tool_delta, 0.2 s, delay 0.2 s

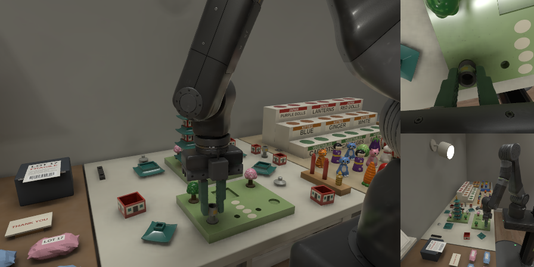R 20 281 465, 0 100 -1, 96 0 29, 22. Base. Camera 333, 0 26 96, 100 2 0

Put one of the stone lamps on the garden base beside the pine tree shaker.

R500499500500500500513 B500500500
